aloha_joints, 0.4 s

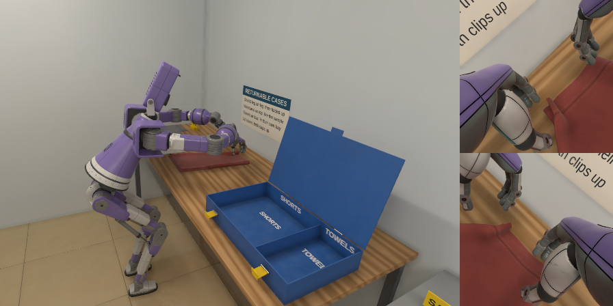R joints 119 27 -86 81 64 -55 39, 667 -22 84, 4 8 -100, 92 38 7, 51, tips 15 15 125, 21 80 125, 4 83 125, -12 83 122. L joints 116 36 -81 79 66 -56 32, 688 122 85, 5 -6 -100, -96 29 -7, 52, tips 15 -14 124, 21 -81 125, 4 -82 125, -13 -83 122. Torso joints 323. Base. Camera -193 -1614 789, 42 83 -37, 90 -43 6
[2.026, 0.628, -1.415, 1.385, 1.144, -0.981, 0.556, 0.55, 0.015, -0.014, 0.124, 0.021, -0.081, 0.125, 0.004, -0.082, 0.125, -0.013, -0.083, 0.122, 2.075, 0.465, -1.504, 1.408, 1.121, -0.966, 0.688, 0.53, 0.015, 0.015, 0.125, 0.021, 0.080, 0.125, 0.004, 0.083, 0.125, -0.012, 0.083, 0.122, 0.323, 0.000, 0.000, 0.000]

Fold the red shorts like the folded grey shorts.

[2.008, 0.456, -1.421, 1.164, 1.110, -0.935, 0.565, 0.54, 0.015, -0.014, 0.124, 0.021, -0.081, 0.126, 0.004, -0.081, 0.125, -0.013, -0.082, 0.122, 2.059, 0.340, -1.512, 1.094, 1.130, -0.915, 0.649, 0.54, 0.015, 0.013, 0.125, 0.021, 0.080, 0.125, 0.004, 0.081, 0.125, -0.012, 0.082, 0.122, 0.320, 0.000, 0.000, 0.000]
